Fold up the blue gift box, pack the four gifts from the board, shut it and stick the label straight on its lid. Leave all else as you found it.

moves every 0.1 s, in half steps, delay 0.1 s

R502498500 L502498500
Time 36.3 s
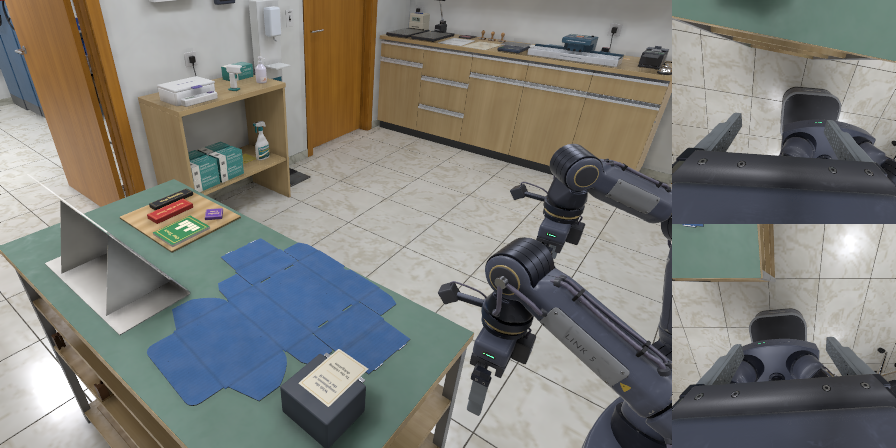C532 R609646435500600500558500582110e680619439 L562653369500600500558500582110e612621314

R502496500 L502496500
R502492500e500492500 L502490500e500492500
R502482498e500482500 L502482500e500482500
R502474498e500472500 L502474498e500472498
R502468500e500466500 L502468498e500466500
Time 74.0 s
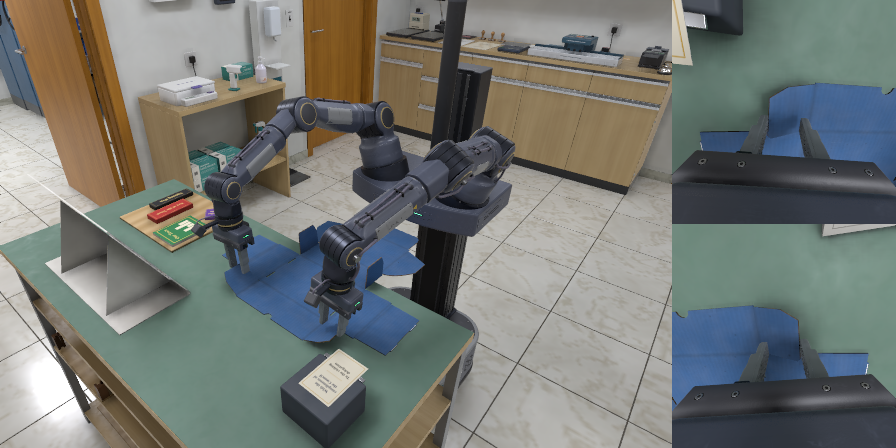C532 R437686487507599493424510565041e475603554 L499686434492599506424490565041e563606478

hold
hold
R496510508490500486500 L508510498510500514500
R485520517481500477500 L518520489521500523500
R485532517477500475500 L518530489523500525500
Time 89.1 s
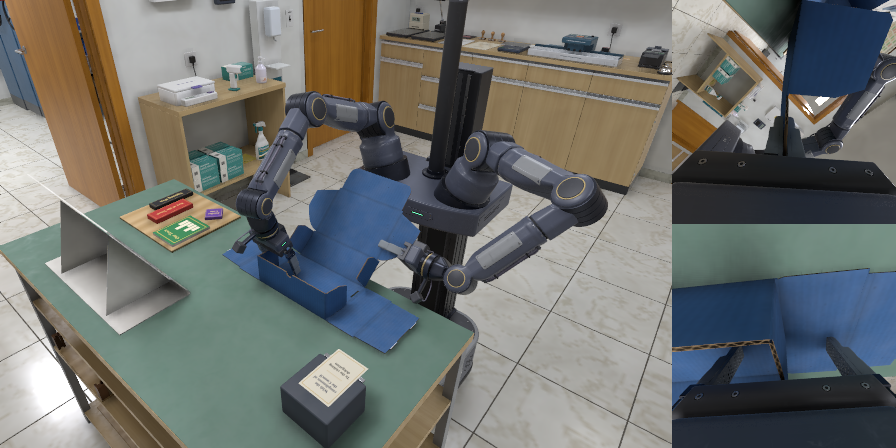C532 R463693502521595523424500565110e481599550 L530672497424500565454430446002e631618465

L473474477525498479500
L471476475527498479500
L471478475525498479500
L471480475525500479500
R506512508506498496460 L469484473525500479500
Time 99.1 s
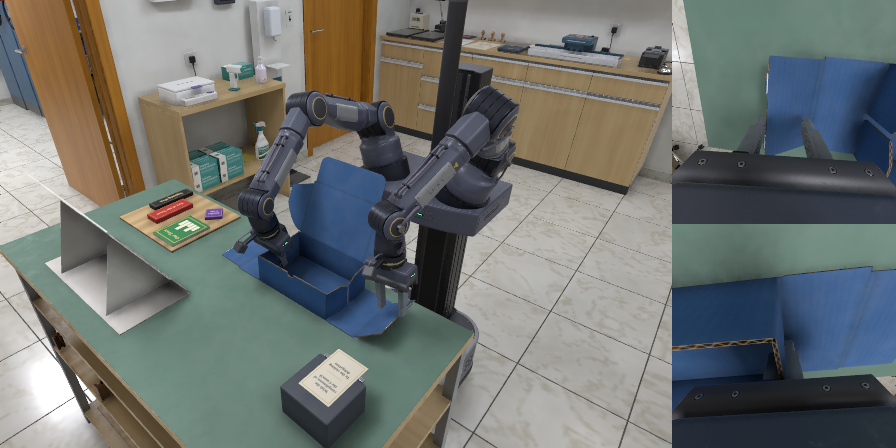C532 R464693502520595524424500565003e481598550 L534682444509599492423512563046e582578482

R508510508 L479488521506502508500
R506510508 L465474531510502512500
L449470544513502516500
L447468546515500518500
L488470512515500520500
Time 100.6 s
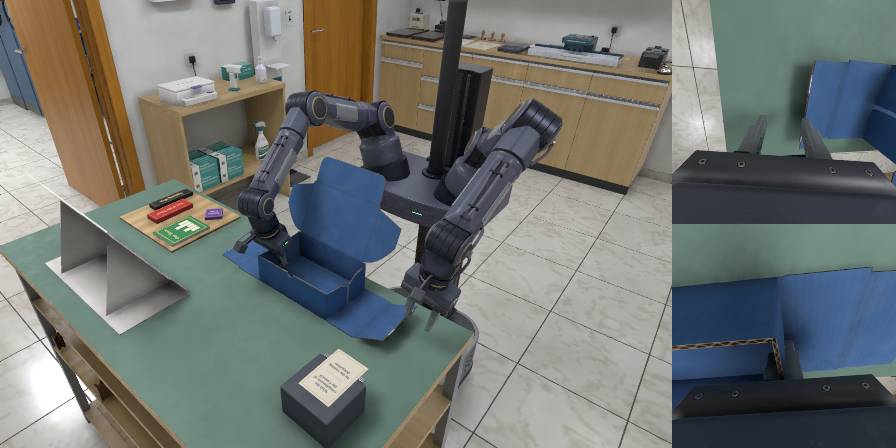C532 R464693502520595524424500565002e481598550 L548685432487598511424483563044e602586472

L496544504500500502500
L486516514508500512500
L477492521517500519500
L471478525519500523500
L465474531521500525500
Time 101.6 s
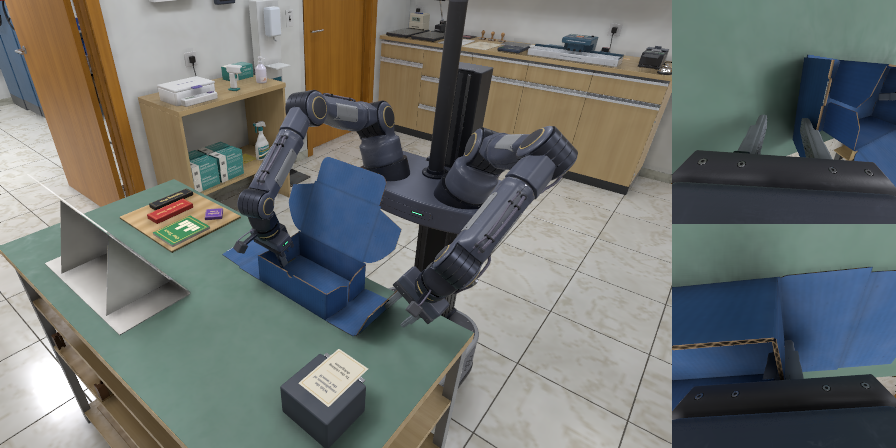C532 R464693502520595524424500565003e481598550 L533682445456582536437443553044e611595467

L436452562522500503500
R506512508 L432472568518500495500
L430494570516500489500
L434508566512500490500
L438520564508502492500
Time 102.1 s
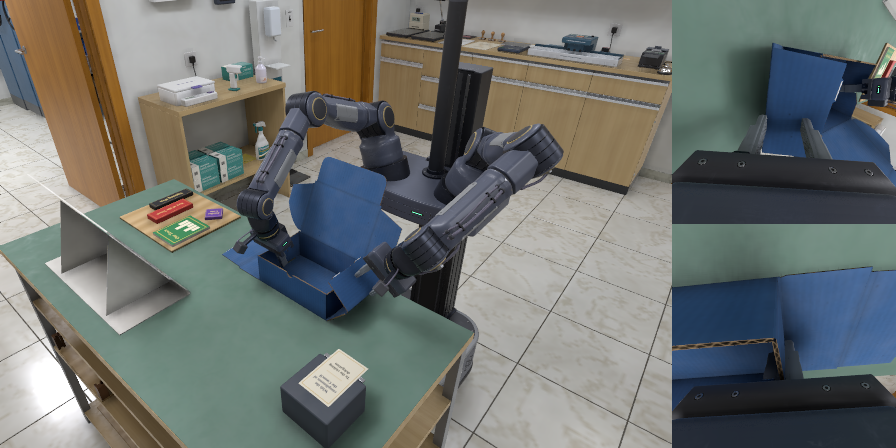C532 R464693502521595524424500565003e481598550 L517674459457576548436437543045e602593468

L444538554499504484500
L455554539491508474500
R496502500500500500500 L508498490502498508500 B500500500
L506500492506498512500
hold
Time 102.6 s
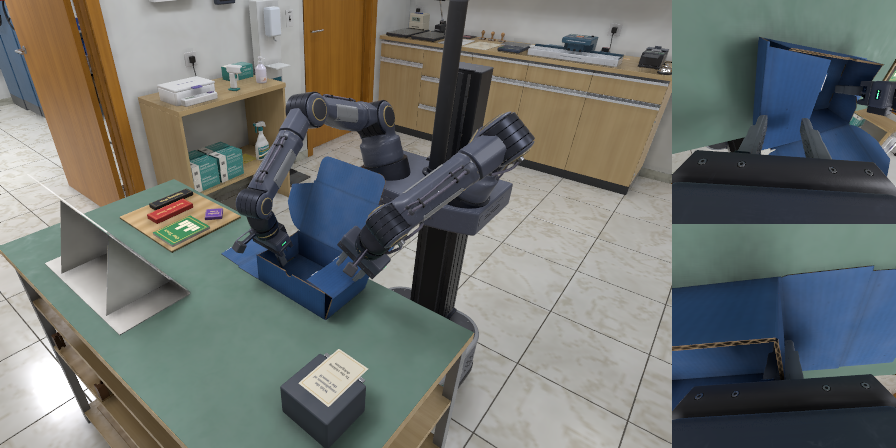C532 R463693503521595524424500565003e480599550 L511670463462580546431442543044e594590471

hold
hold
R504504506502500498500 L522498487502500510535
R504508508 L543498469505502518500
R506512510504500496500 L557512456505502518500
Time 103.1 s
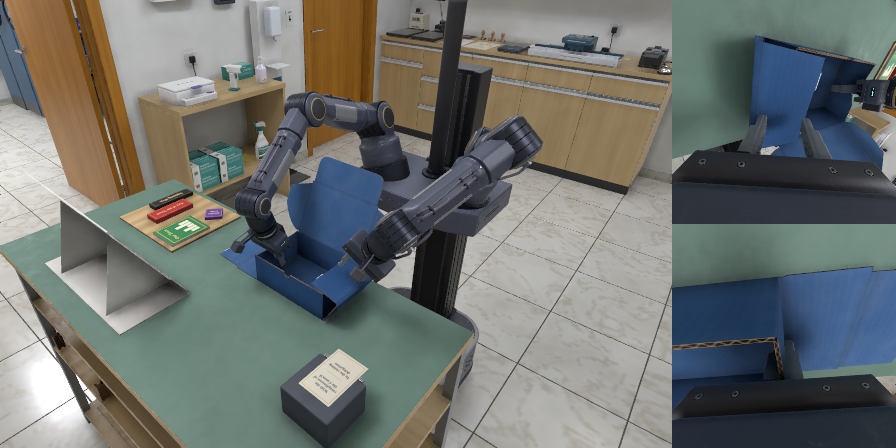C532 R462693502521595524424500565003e481598550 L512670462461578548433440543044e598591470

R506514512506500496500 L555530456505500516500
R506516512 L543548467504498514500
L525552479504498512500
L510534492502498508500
L502512498
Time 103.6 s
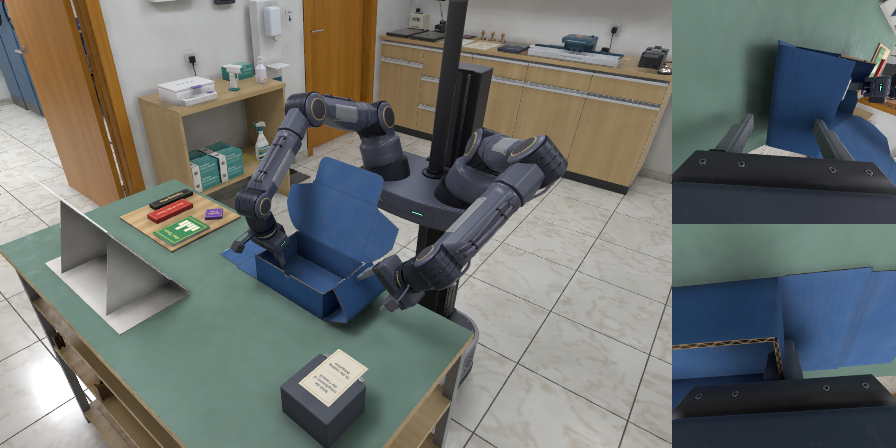C532 R462693502521595524424500565003e481599550 L523680453450570551442429540079e607601465

L500500502500500500500
hold
hold
L486508512508500506486
L475516523514500512500
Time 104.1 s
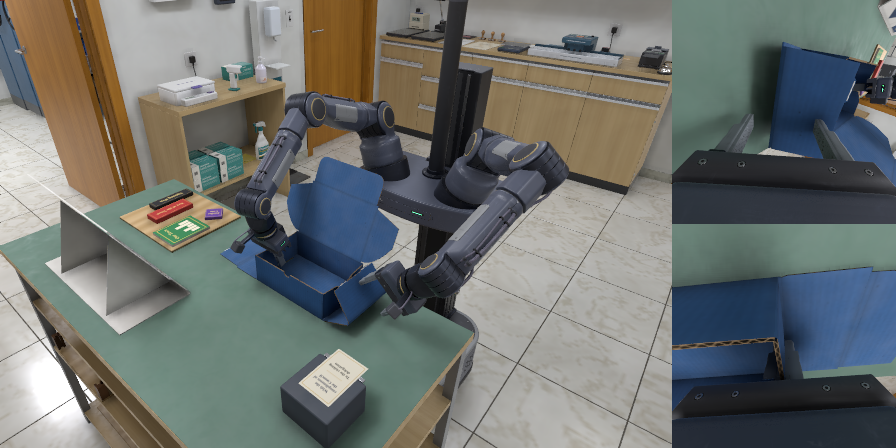C532 R462693502520595524424500565003e481599550 L522681454449567553444427538079e607604464

L473508527512498508500
L471494529508498502500
L467478533500500494500
L463472535494502486479
L463474537489504482500
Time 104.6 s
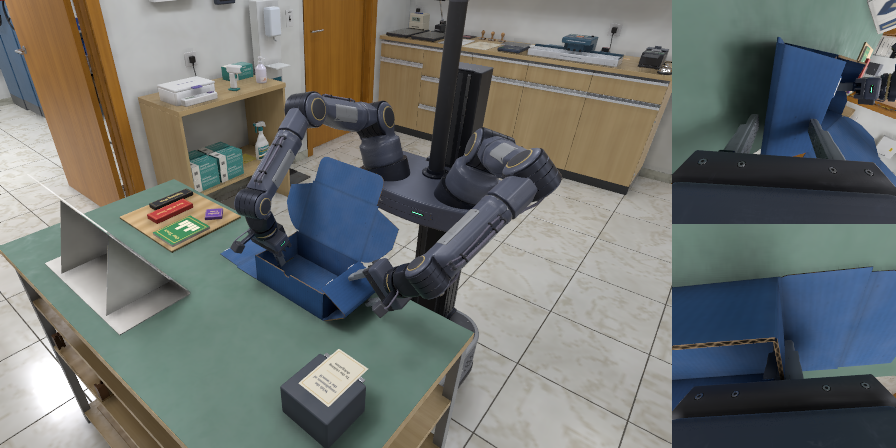C532 R462693502521595524424500565003e481599550 L515680460448564556444424534059e604605464

L463482535489504480500
L467490529491504482500
L475496521491502482500
L476502513487504478500
L476508509481506475500
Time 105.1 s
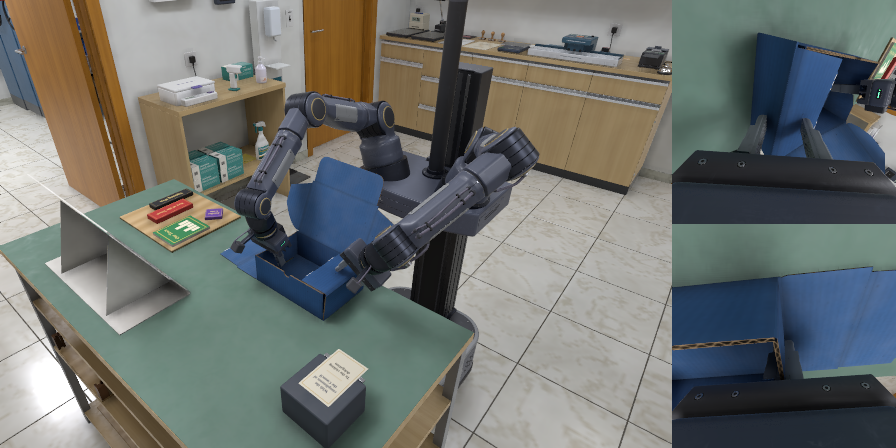C532 R462693502520595524424500565003e481599550 L507677467462577551433439542045e592596469

L484510505479506471500
L490512506479508471500
L494516508479508473500
L494520508479508471500
L496524508481508471500
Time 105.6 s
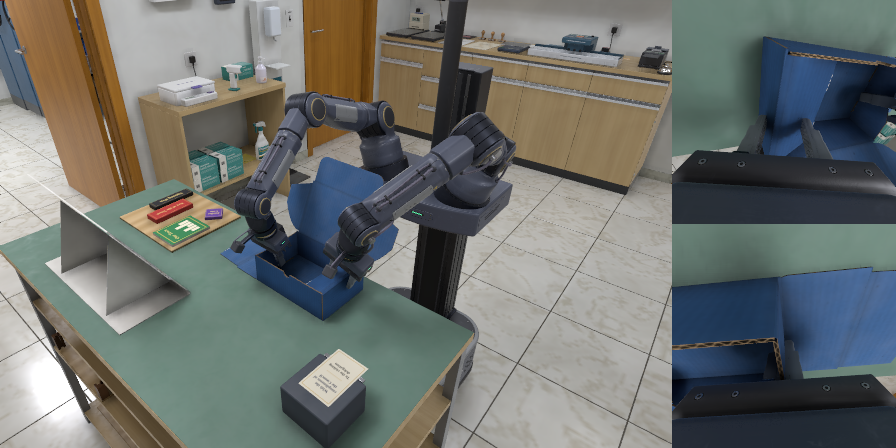C532 R462693503521595524424500565003e480599550 L504679468489592537424468556045e576591477

L498528508481508471500
L500534508481508471500
L502538506483508475490e449530522
L514544496491506482481
L526546485
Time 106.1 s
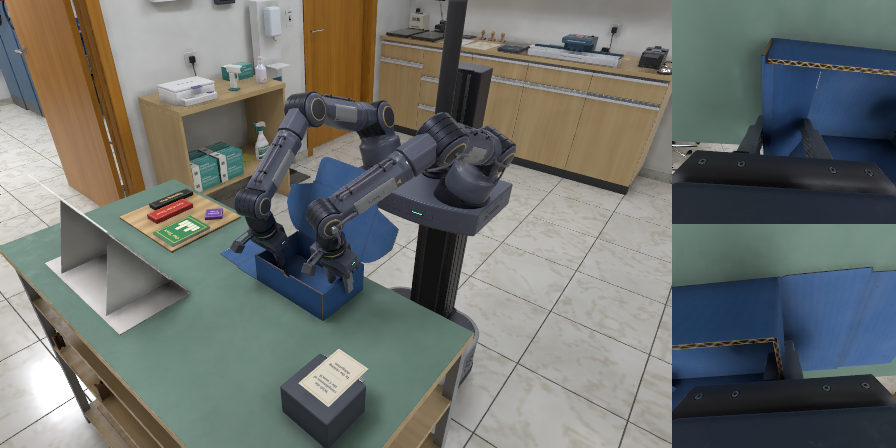C532 R462693503521595524424500565002e481599550 L505687468518596520424501565045e558595486

L524532485
hold
L504502500
L502500500500500500485
hold
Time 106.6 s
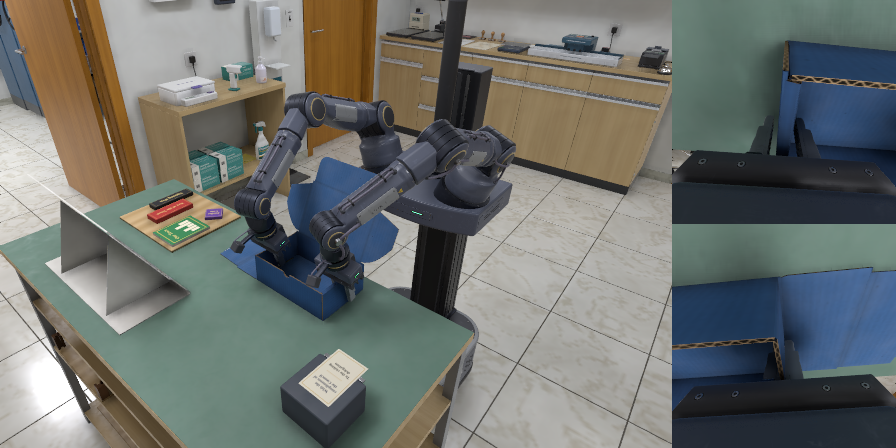C532 R462693503521595524424500565002e481599550 L508691466518596521424500565016e560597484

hold
hold
L502500500
L502510500
L502520500
L502534500
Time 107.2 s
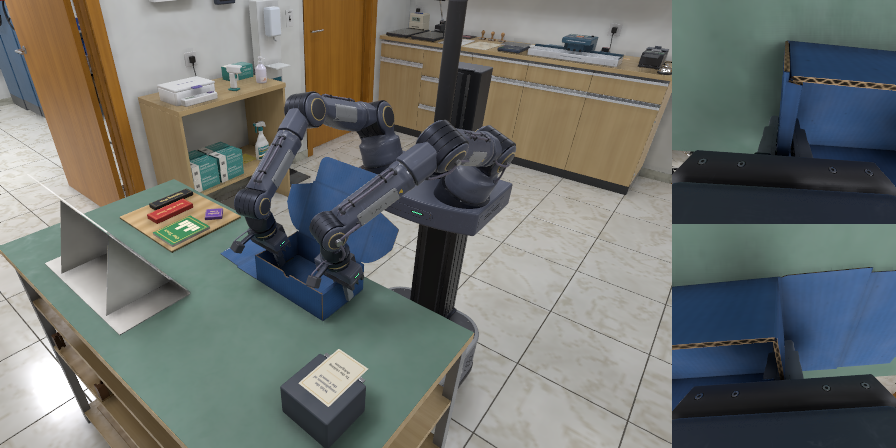C532 R462693503521595524424500565003e481599550 L508691466518596521424500565014e560597484

L504540502
L504536502
L506534504504500496493
hold
hold
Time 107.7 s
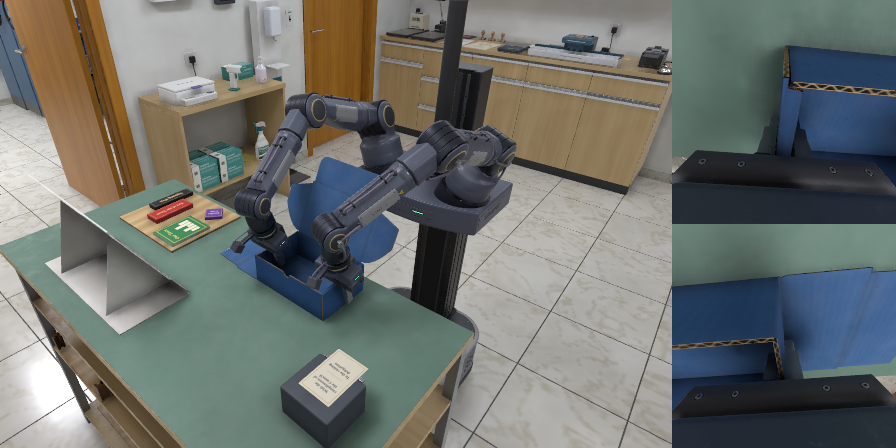C532 R462693503521595524424500565002e480600549 L507693465516597518424500565014e559598484

hold
hold
hold
hold
hold
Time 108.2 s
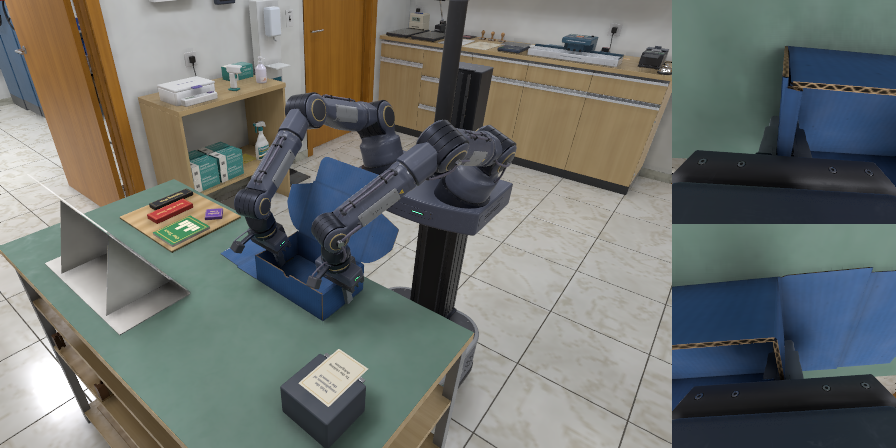C532 R462693503521595524424500565002e480600549 L507693465516597518425500566012e560598484

L506532508506498494510
hold
hold
L504532508
L504532510508496494503
L504530510508498492492
